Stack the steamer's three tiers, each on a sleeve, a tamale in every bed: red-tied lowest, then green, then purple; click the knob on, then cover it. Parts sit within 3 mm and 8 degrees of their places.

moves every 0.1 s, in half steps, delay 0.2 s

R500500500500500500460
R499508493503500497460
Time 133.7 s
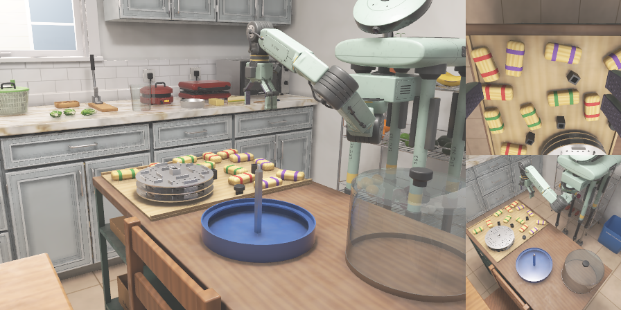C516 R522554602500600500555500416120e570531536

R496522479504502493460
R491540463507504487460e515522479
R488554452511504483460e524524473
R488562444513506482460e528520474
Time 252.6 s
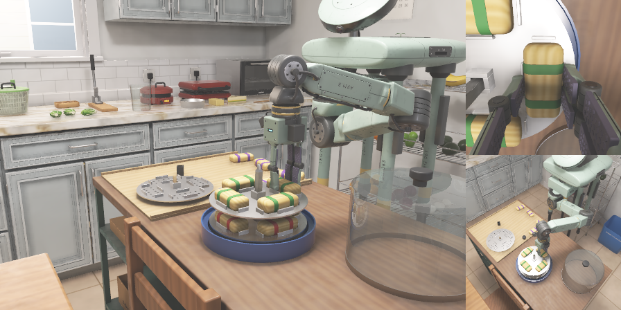C516 R529577476501600500584500554040e610541507

hold
hold
R499478501
R496454504501498501500
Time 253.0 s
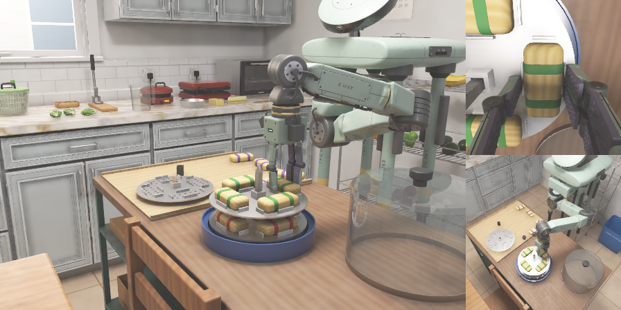C516 R529577476501600500584500554048e610541507

R485446521503492503500
R469454543503486503485
R452480565504480504500
R441506580506474506500
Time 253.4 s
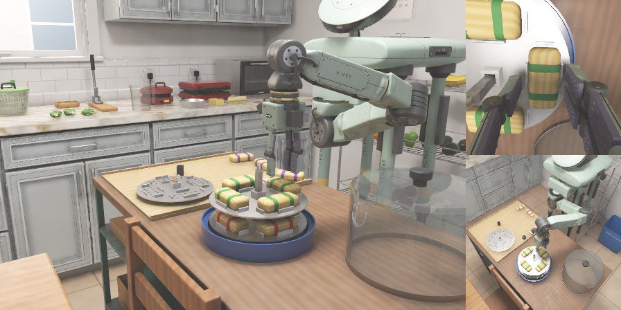C516 R528570478499600501583500556048e608538508

R436518588507472507500
R434522590507472507500
R433524591507472507500
R433524591507472507500
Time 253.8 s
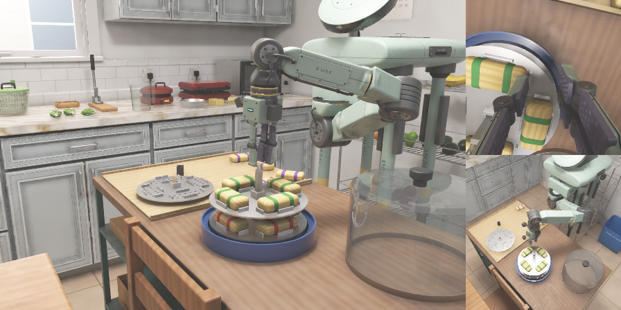C516 R515569496495600504570501572033e604535508

R433522591509472508500e460512486
R436522588507472510500e457520483
R434524590504470510500e449530481
R434522590504470510500e443518486
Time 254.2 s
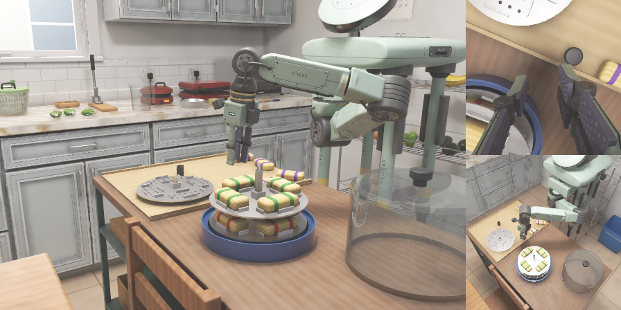C516 R500574516488599507553500585033e596534507

R434522587504472510500e441516489
R434522590504472510500e432516492
R436522588504472510500e432502501
R434522587504472510500e425502505
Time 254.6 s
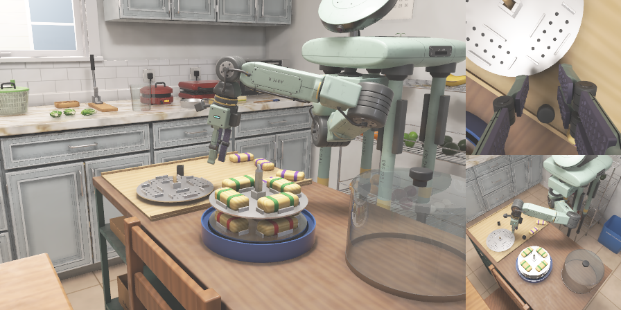C516 R486579535480598506534501594033e584538504

R434522587503472511500e415508509
R434524590501472510500e412504515
R436520585501472510500e407510521
R438518583501472510500e410506526
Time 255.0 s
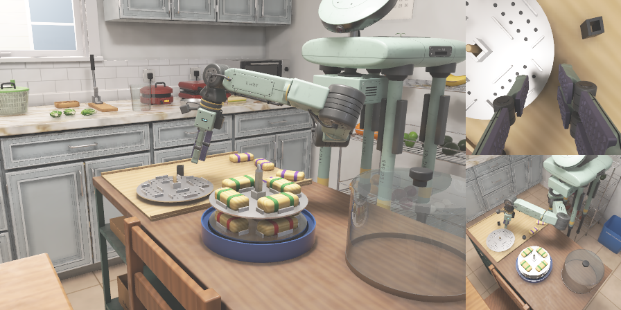C516 R472584554473596504513500599033e567539504

R448518570500476508500e428494527
R465512547499484507500
R482504521
R493502507501498501500
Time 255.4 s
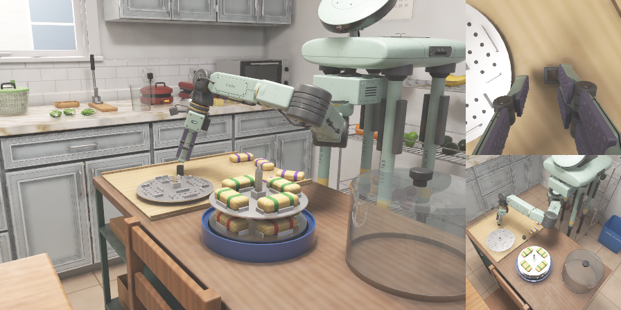C516 R461588569468595499496500600033e548539510

hold
hold
R501518499
R501536499
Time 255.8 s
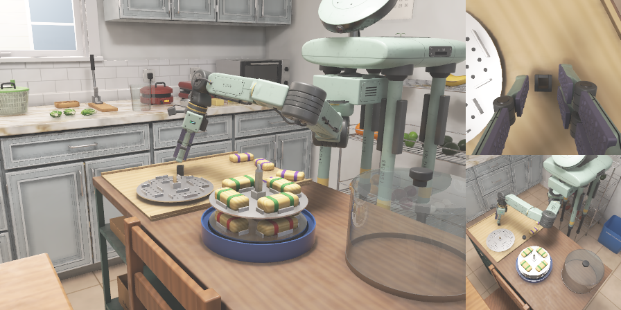C516 R459588572466594498493500600033e545538512

R500542500
R500534500
R500520500
hold
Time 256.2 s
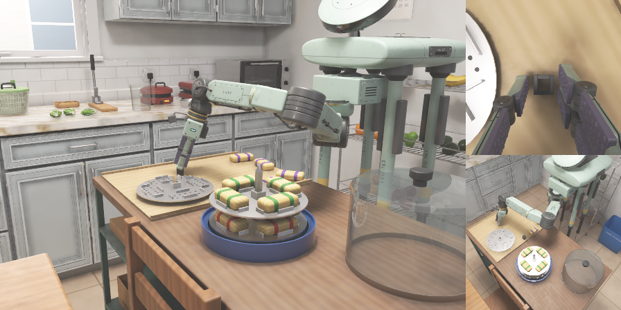C516 R459595572466594498493500600033e545541511

hold
R500498500500502500482
hold
R500500500
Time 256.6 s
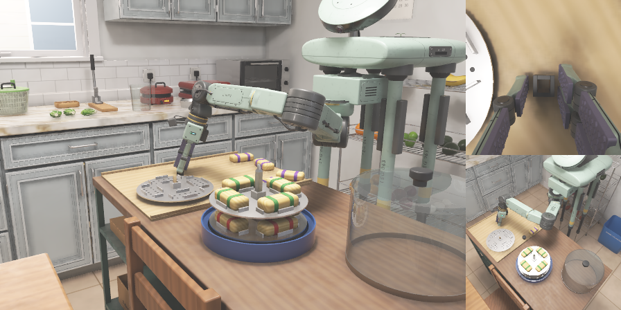C516 R459597572466594498493500600033e545542511

hold
hold
hold
hold
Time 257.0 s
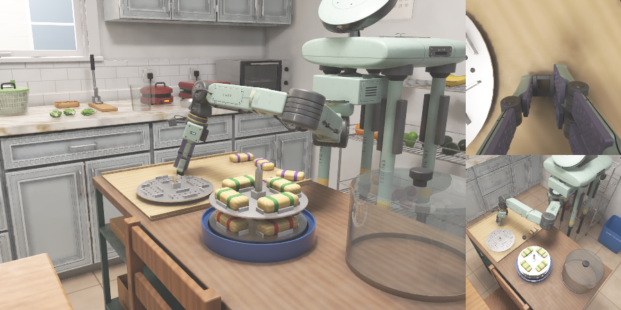C516 R459596572466594498494500600022e545542511

hold
R501480499
R504458493500498500500
R518448470500494500500
R533452443500492500500
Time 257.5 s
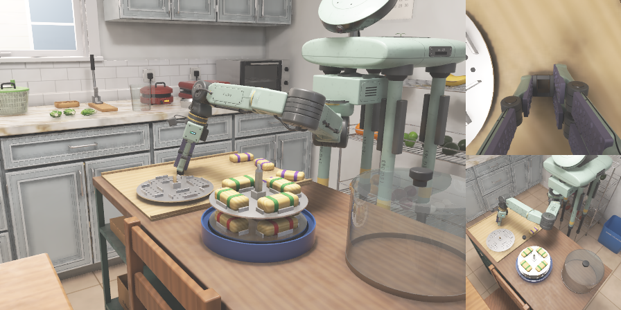C516 R459595572466594498494500600021e545541511

R543458425500490500500
R549464416500488500500
R550466415500488500500
R552466413499488499500e578508481
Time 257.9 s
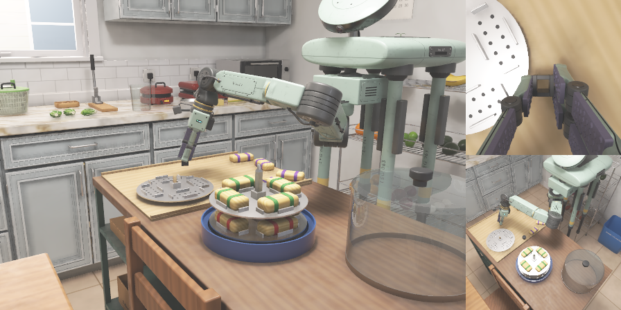C516 R465585562466594496488500599021e556538508

R552468413499488499500
R550468415499486499500
R549468416499486499500
R549466413500488500500
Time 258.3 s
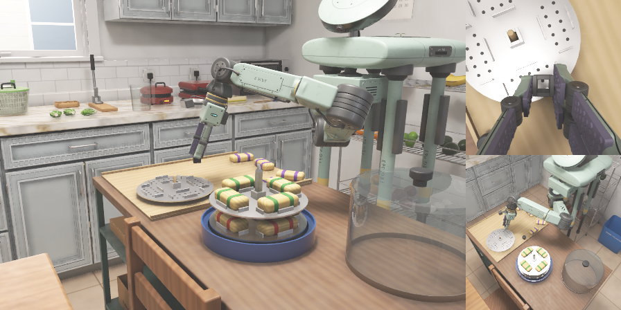C516 R476577543466594493480500598021e574540503

R549468413501488499500
R552466413499488499500
R550466415499488499500
R550466415500486500500
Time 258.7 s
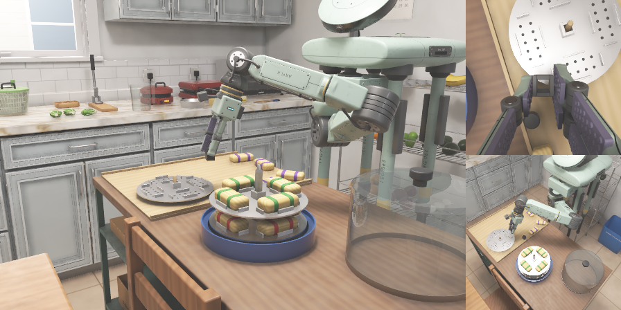C516 R487570525467594491470499596021e589541503

R552468413500486500500
R549468416499488499500
R550468415499488499500
R550466412499488499500
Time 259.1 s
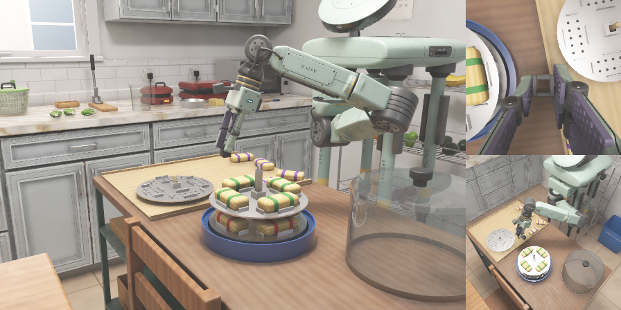C516 R497564508468594488463499593021e600541505

R550466415500488500500
R550466415500486500500
R550468415497486500500
R546472419497488500500
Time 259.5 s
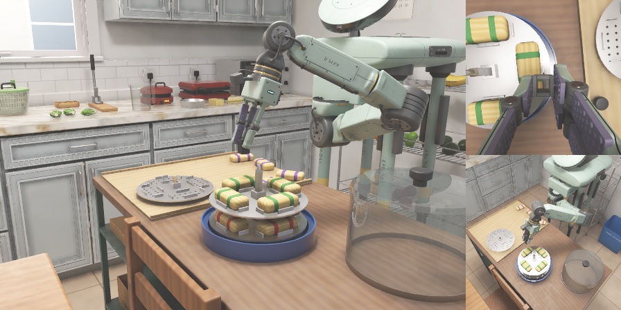C516 R509556488469594485454499589021e607540507

R535494442499492499500
R520516466e508516497
R507518487
R500508497500498500500
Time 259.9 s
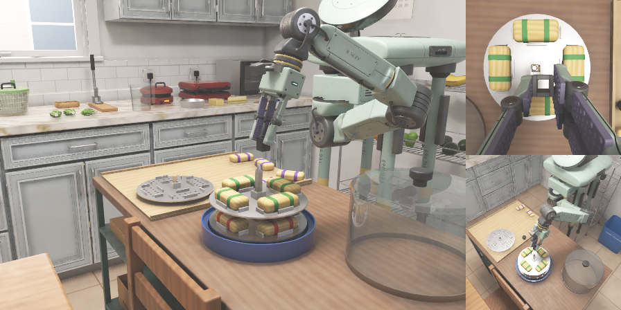C516 R519551471471594482447499585021e610539508

hold
R499500501
R497502500
R487506493
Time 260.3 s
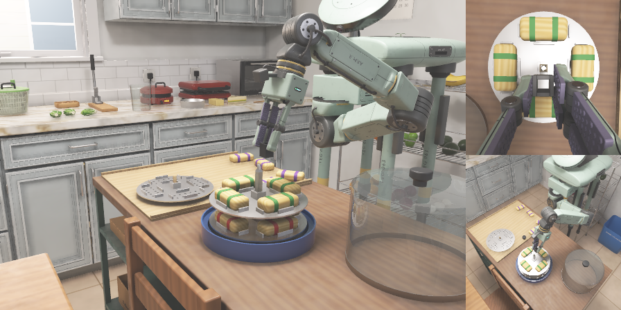C516 R519553470471594482446500584021e610541507

R479512487
R482520487500502500500
R487522493
R494522497499500501500
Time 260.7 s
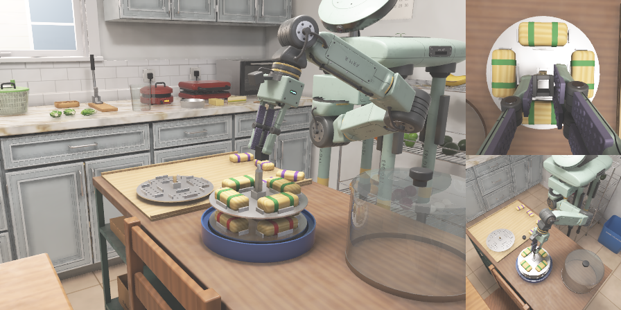C516 R516555468471594482446500584021e608541507

R497524500
R500526500
R501530499
R500542500
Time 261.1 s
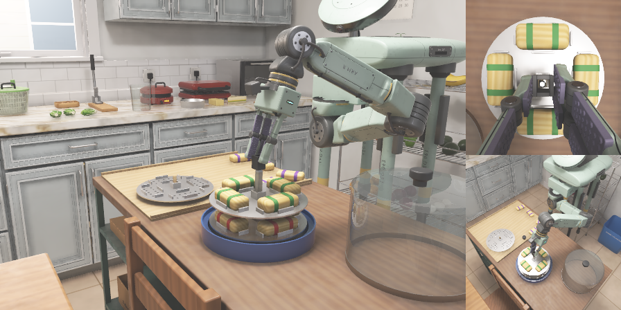C516 R515560467471594481446500584021e608544506

R500552500
R500544500
R500528500
R500512500
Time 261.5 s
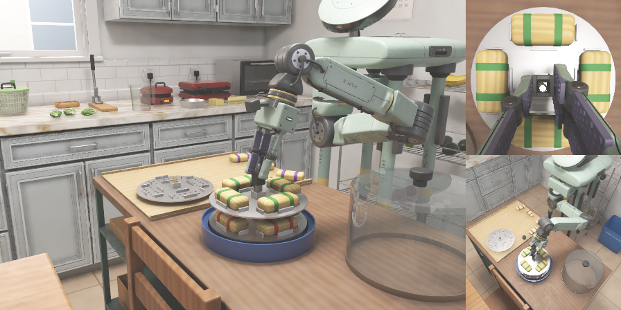C516 R515569467471594481446500584021e611549505

R501504501500500500512
hold
R500500500
hold
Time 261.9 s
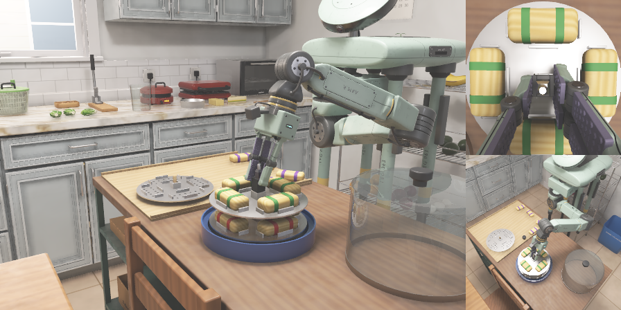C516 R515572467471594481446500584024e612551505

hold
hold
R500472500
R499444501
R492420511
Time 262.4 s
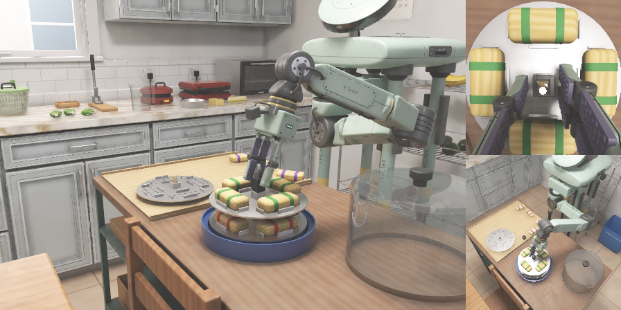C516 R515572467471594481446500584033e612551505

R479412524
R458436548
R440474570501500499503
R433512577
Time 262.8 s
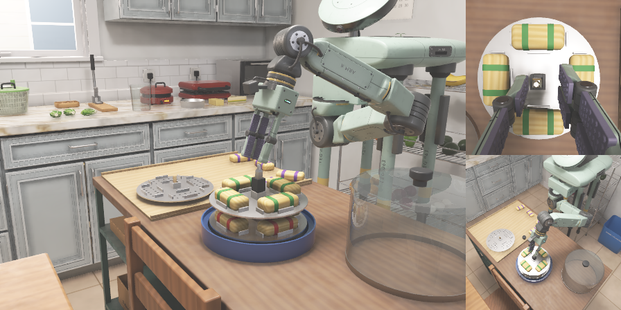C516 R513557470471594481446500584033e607542506

R430534580e459502490
R431544578e457506489
R431546581500500500500e452502492
R431544581e448500493
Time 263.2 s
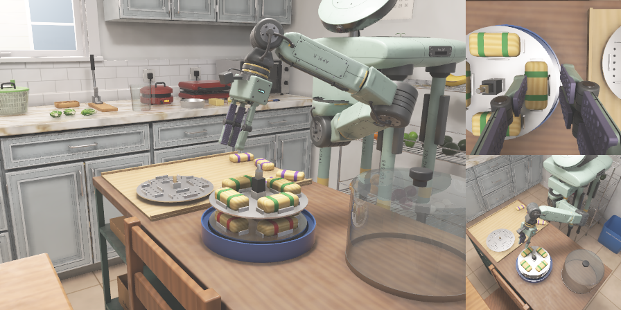C516 R500557485471594482446500584036e598538505

R433544580
R433544577501500499500
R434544578
R433542580
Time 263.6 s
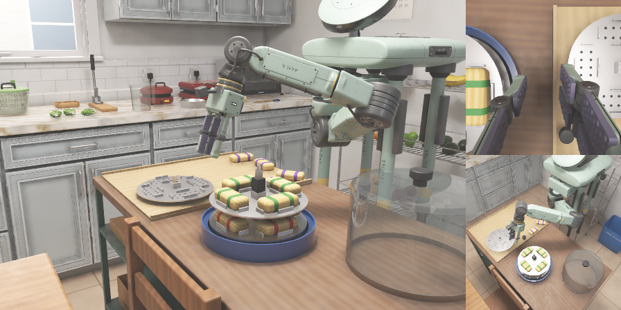C516 R485566503472594481446500584036e587538504

R433544580501500501500
R433544577
R437544573
R457546553
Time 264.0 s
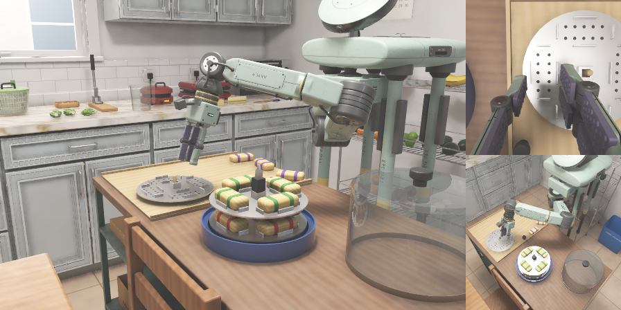C516 R470576520473595482445500584036e571537505

R479544524
R493526507
R499510501
hold
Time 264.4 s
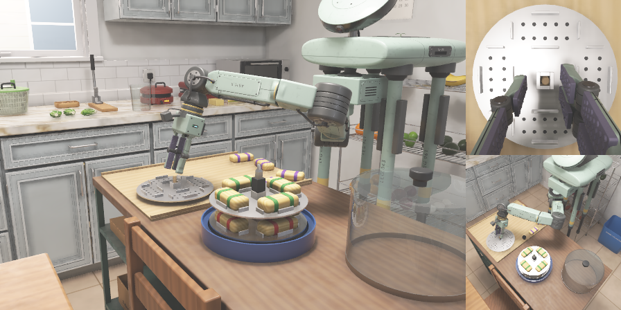C516 R461585531473594482445500584036e560539506

hold
R500514500
R500530500
R500536500
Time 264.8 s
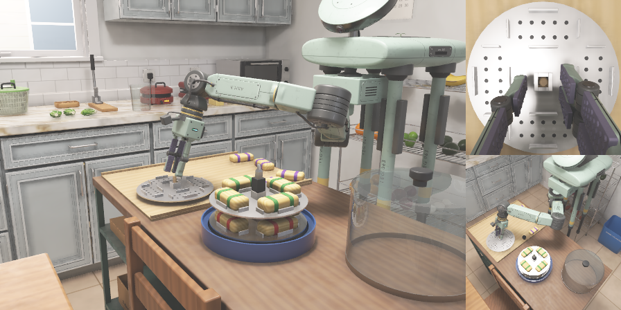C516 R460587531472594482445500584036e559539506

R500532500
R501518501
hold
hold
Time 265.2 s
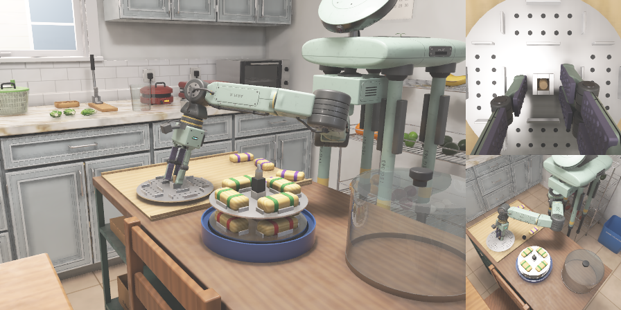C516 R460594531472594482445500584036e559542505

R499500499500498500478
hold
hold
hold
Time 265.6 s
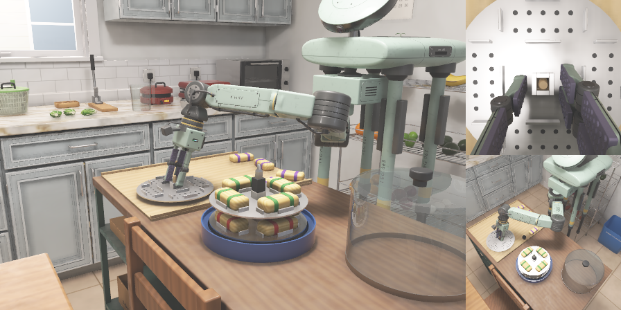C516 R460594532472594482445500584036e559542505

hold
hold
hold
hold
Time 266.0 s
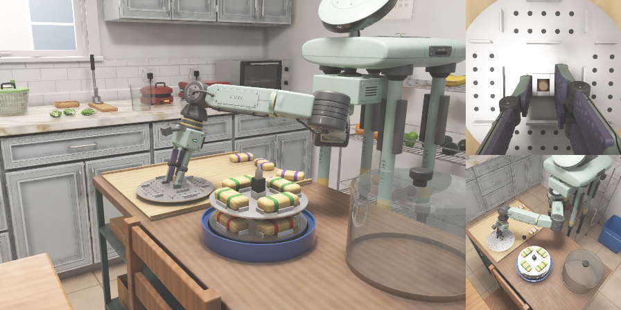C516 R460594531472594482445500583024e559542505

hold
hold
R500474500
R501446499
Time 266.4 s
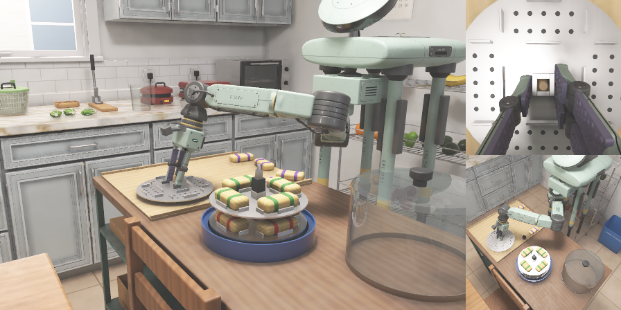C516 R460594531472594482445500583024e559542505

R504420499
R508406491e501488504
R525410472e514506494
R543428450e538504490
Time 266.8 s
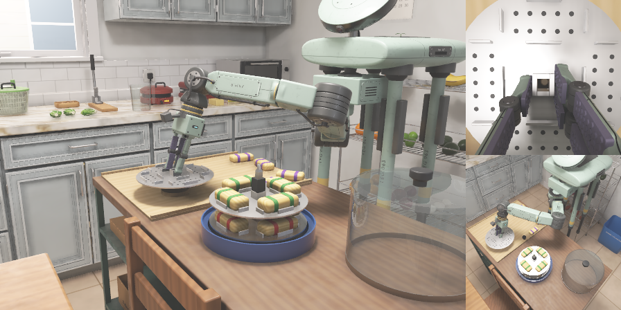C516 R461582531472594482445500583024e560538507

R556446434500500500500
R563456425
R566464422
R566464424
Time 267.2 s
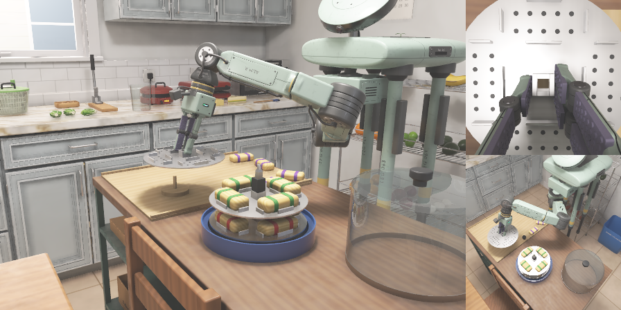C516 R469569522472594482445500584024e567539505

R566464424e566492501
R566464424e564490504
R564464423499500499500e557494505
R566462422
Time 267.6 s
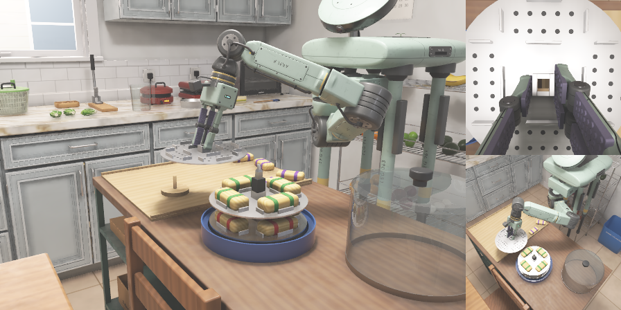C516 R485560503472594483445499584024e582538504

R566462424
R564464426500500500500
R564462423
R564468426
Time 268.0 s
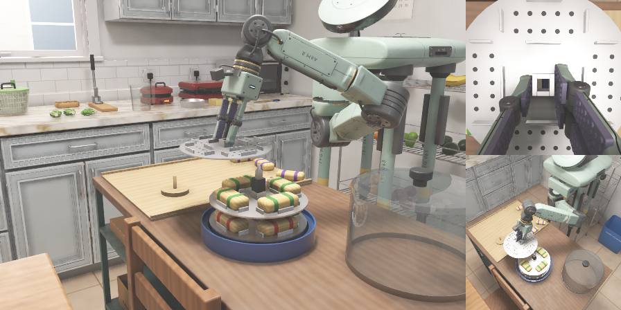C516 R499553487473595483446500584024e594538505

R559488432
R555512439
R534534460
R514540483
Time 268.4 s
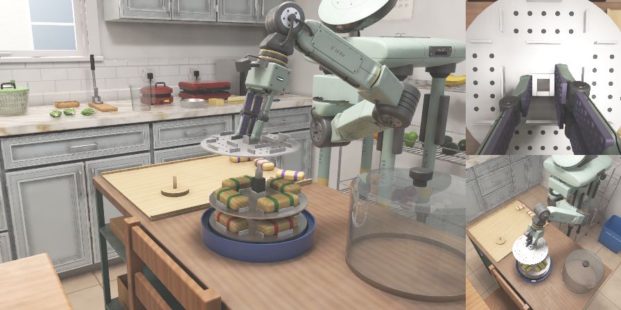C516 R511548473472595483446499584024e601538506

R501526499
hold
hold
hold
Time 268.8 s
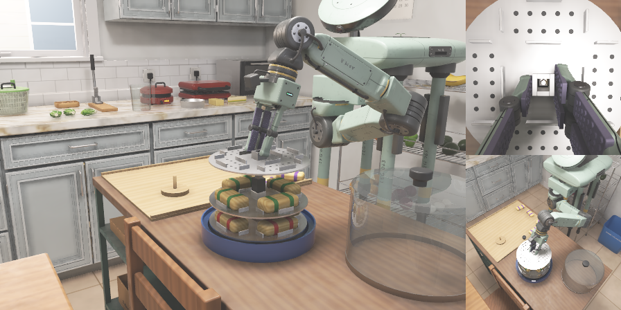C516 R515556467473595482446500584024e605543505

hold
R501506501
R501514501
R500520500
R500522500
R501524501500502500500
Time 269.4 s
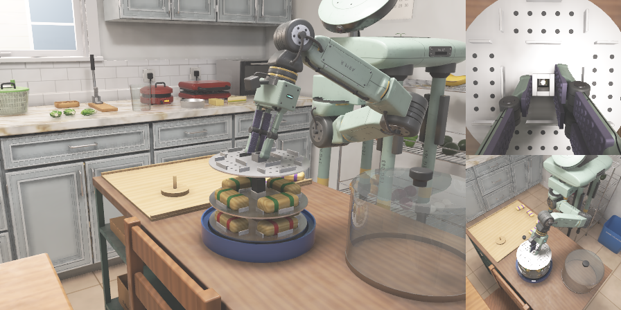C516 R515557467473595482446500584024e606544505

R501522501
R500520500
R500518500
R501512501
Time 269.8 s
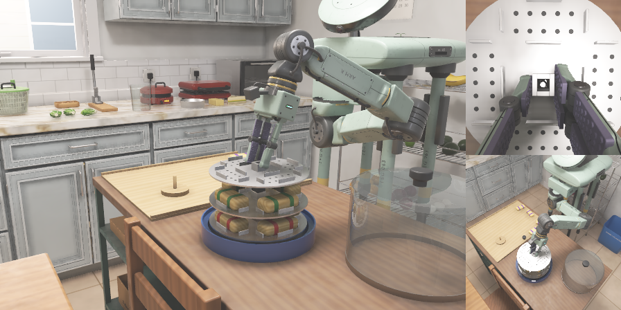C516 R515562467473595483446500584024e607547505

R501504501500500500512
R500498500
hold
hold
